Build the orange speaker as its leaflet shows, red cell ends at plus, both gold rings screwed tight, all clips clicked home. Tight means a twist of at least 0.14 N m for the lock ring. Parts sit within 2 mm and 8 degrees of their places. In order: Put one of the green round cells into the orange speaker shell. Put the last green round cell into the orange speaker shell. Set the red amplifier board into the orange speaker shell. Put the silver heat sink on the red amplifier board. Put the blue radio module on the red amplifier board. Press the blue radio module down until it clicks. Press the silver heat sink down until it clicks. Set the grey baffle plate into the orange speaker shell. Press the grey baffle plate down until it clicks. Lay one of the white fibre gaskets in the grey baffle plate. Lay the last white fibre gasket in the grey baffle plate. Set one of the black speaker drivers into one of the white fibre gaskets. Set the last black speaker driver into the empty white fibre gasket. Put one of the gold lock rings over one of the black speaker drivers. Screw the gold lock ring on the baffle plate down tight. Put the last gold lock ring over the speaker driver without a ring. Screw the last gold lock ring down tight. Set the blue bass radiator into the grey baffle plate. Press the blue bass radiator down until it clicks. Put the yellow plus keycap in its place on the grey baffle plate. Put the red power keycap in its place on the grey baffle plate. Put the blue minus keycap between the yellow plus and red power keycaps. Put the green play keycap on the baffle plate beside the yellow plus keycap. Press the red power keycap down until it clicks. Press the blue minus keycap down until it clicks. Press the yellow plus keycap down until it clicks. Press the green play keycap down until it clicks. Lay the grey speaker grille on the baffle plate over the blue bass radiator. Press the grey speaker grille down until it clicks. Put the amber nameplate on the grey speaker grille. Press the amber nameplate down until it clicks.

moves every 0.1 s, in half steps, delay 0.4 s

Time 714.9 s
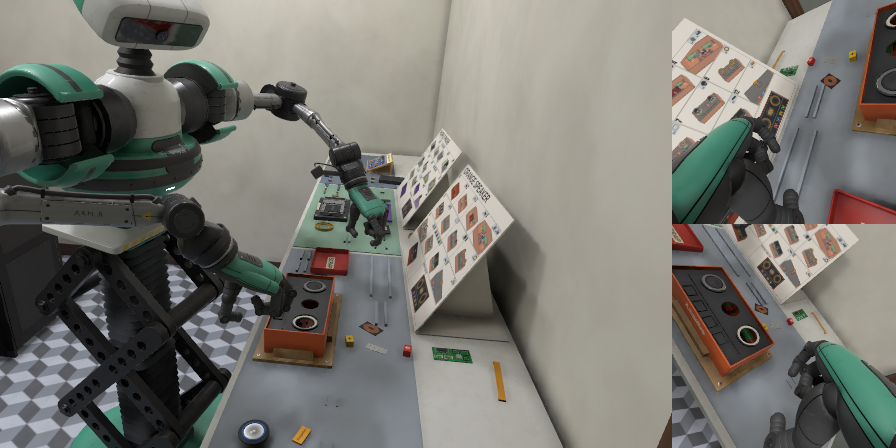C521 R481602406500600501593499537030t516516607i516578607m506543574r490540566l479539559e384537359 L531611506500600501436499577030t516484607i516422608m507456574r490460566l478461559e472539594

L558502582
L548502569
L533500546501500498500
L515500521
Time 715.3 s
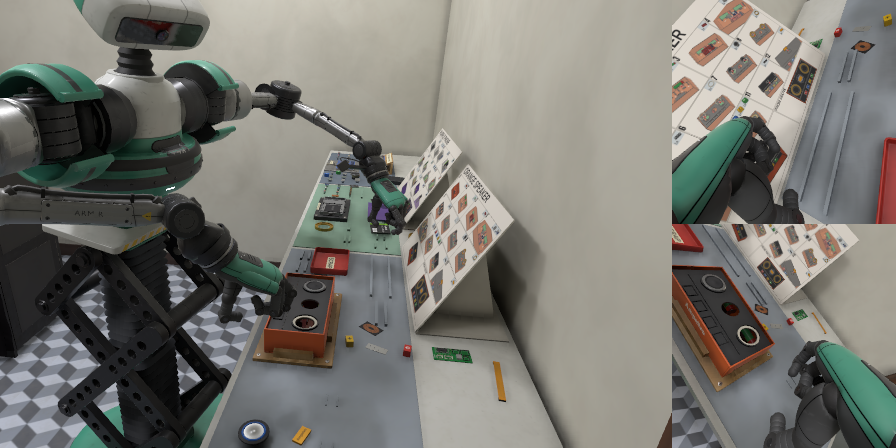C521 R481602406500600501593499537030t516516607i516578607m506543574r490540566l479539559e384537359 L546612527500600501435499576030t516484607i516422608m507456574r490460566l478461559e469539597

hold
hold
L499500498500500500500
hold
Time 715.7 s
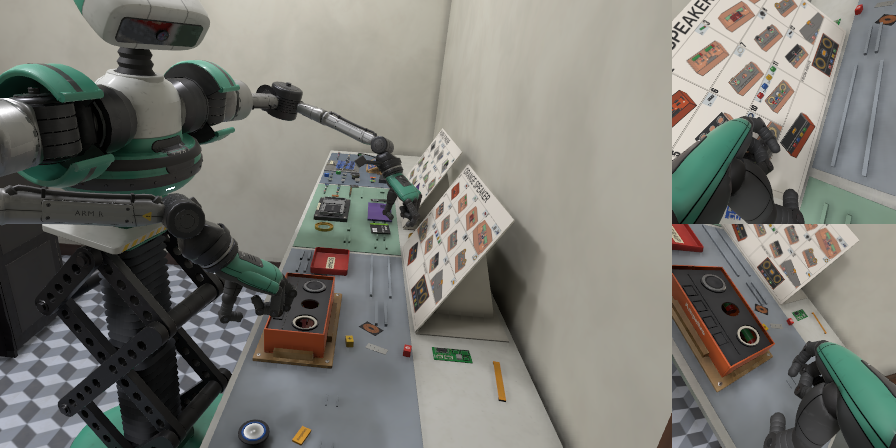C521 R481602406500600501593499537030t516516607i516578607m506543574r490540566l479539559e384537359 L556612541500600501435499576030t516484607i516422608m507456574r490460566l478461559e470540596

B500501501
L500498500 B501507505
B502515511
B502524518
B502532523
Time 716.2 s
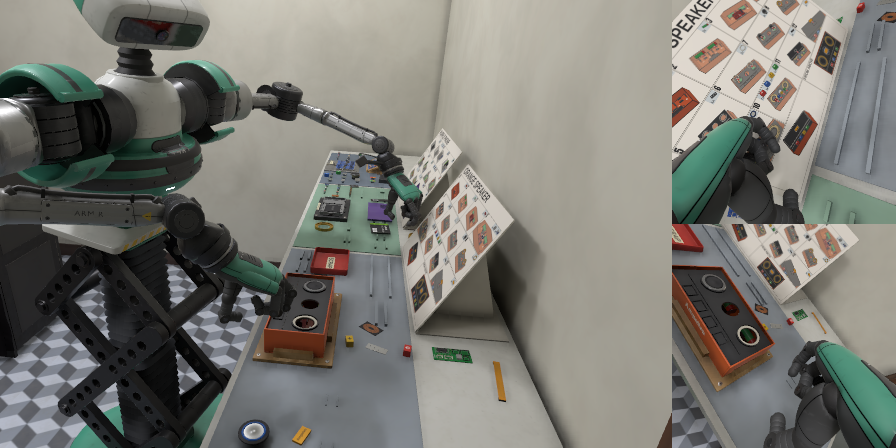C521 R481602406500600501593499537030t516516607i516578607m506543574r490540566l479539559e384537359 L557612542500600501435500576030t516484607i516422608m507456574r490460566l478461559e470540596

B503540529
B503546533
B503550537
B503555540
